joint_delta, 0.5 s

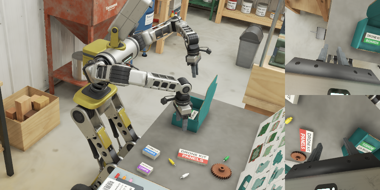R joints 121 33 -125 89 -64 68 3, 509 -172 97, 9 8 -99, -67 74 0, 69. L joints 122 63 -107 118 -85 84 -126, 421 259 142, 26 0 -97, 1 -100 0, 29. Torso joints 344. Base. Camera 842 -1420 1020, -34 78 -53, 89 45 9

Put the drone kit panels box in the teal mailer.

R394472488226496484595503 L499500499502498500501500 T501 B500500500
